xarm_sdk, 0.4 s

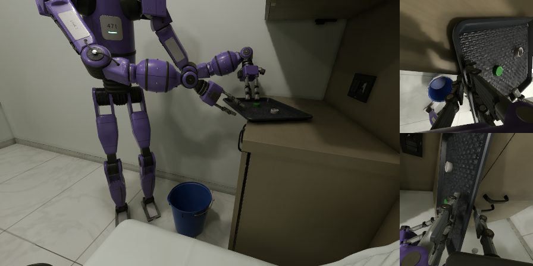R 437 447 377, 26 83 -50, -15 -47 -87, 37. L 337 632 393, 51 -16 -85, 81 -25 53, 11. Camera 1075 -73 593, -81 43 -40, 46 89 3
right.set_servo_cartesian([437.0, 446.7, 376.9, -119.8, -0.1, -17.3])
right.set_gripper_position(249)
left.set_servo_cartesian([336.5, 632.3, 393.1, 147.8, -0.1, 72.7])
left.set_gripper_position(71)

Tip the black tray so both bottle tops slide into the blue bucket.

right.set_servo_cartesian([437.1, 446.6, 377.5, -119.8, -0.1, -17.3])
right.set_gripper_position(3)
left.set_servo_cartesian([336.4, 632.3, 393.6, 147.9, -0.4, 72.7])
left.set_gripper_position(0)
